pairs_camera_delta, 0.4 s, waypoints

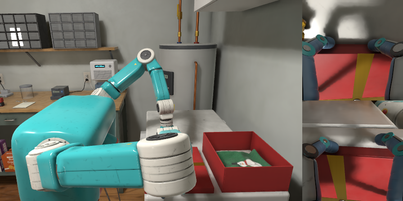R 77 312 732, 10 90 42, -71 -23 66, 121, tips 0 -36 120, 51 0 123, 0 98 107, -100 0 105. L 86 240 965, 9 98 16, 68 -18 71, 123, tips 0 39 121, 43 0 122, 0 -98 107, -98 0 106. Base. Camera 529, -2 -96 -29

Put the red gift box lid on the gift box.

R: position x=+1 y=-1 z=+1 rotation rx=+0.2 ry=+0.0 rz=-0.1 grip=-1 thumb thumb_x=+0 thumb_y=+1 thumb_z=+0 index index_x=+1 index_y=+3 index_z=+0 middle middle_x=+0 middle_y=+1 middle_z=-1 ring ring_x=+0 ring_y=+0 ring_z=+0 | L: position x=+0 y=-1 z=-1 rotation rx=-0.2 ry=+0.0 rz=-0.1 grip=-4 thumb thumb_x=+0 thumb_y=-4 thumb_z=-3 index index_x=+0 index_y=+0 index_z=+3 middle middle_x=+0 middle_y=+0 middle_z=+0 ring ring_x=+0 ring_y=+0 ring_z=+0 | base forward=+0 left=+0 turn_left=+0.0
